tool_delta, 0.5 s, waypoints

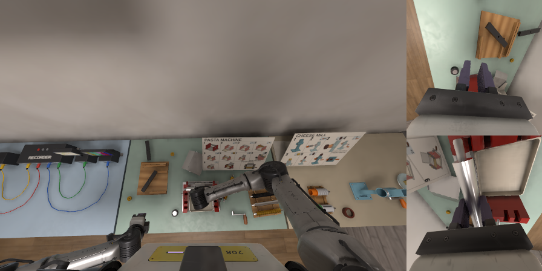R -17 825 -5, 0 98 20, 3 20 -98, 24. L -305 771 -139, -21 92 32, 5 -32 95, 18. Base. Head 0 69. Camera 1876, 0 93 36, 100 0 0

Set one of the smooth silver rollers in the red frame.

R501503519500500500476 L500500500501500500500 B500500500 E501500
